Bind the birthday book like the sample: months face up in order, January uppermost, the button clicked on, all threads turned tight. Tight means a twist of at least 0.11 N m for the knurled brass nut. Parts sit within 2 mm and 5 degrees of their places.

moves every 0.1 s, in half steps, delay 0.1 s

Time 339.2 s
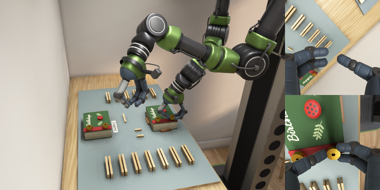C529 R534653472501600499600499492015t500483629i512515630m488515630e592578544 L491595401492598480441479422015t500517629i512484631m488484631e588572438

R502498500502644500500
R502498500502646500500
R502498500502646498500
R502498500502634500500m500493496
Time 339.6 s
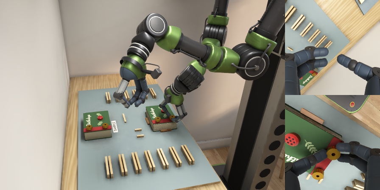C529 R534654472500600499557499418015t500483629i512515630m488515630e585575531 L491595401492598480441479422015t500517629i512484631m488484631e588572438

R502496500502600498500
R500496500502560498500t500507497i500495498m500495498
R500498500500516498500t500502500i500499500m500499500
R502498498500476500500t500499500i500501500m500501500
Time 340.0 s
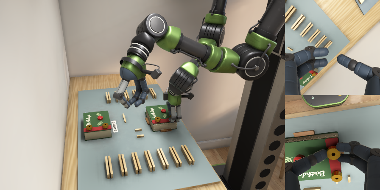C529 R534653472500600500516500401015t500483629i512515630m488515631e581574525 L491595401492598480441479422015t500517629i512484631m488484631e588572438

R502498498498426500500t500498500i500502500m500502500
R502498500498386500500t500497499i500503500m500503500
R502500502500364500500
R502500502500356502500
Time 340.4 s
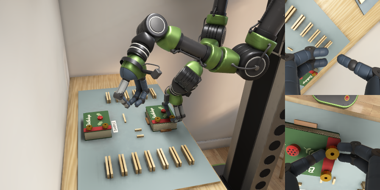C529 R534653471501600499567499426022t500479629i512518631m488518631e586576532 L492595401492598480441479422015t500517629i512484631m488484631e588572438

R502500502500356502500
R502498502500356502500t500501500i500501500m500502500
R502498502500360502500
R502498502498370502500t500503501i500496500m500495500
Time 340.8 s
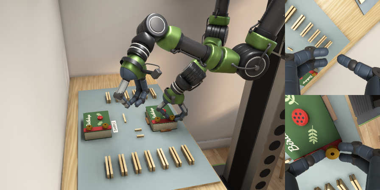C529 R534653471501600501600499504023t500479629i512519631m488519631e593578545 L492595401492598480441479422015t500517629i512484631m488484631e588572438

R500498500497400504500t500499501i500495500m500495500
R500498500497438504500i500495500m500495500
R500498500498480502500t500499500i500495500m500495500
R500500502498516500500t500504499i500498499m500498499
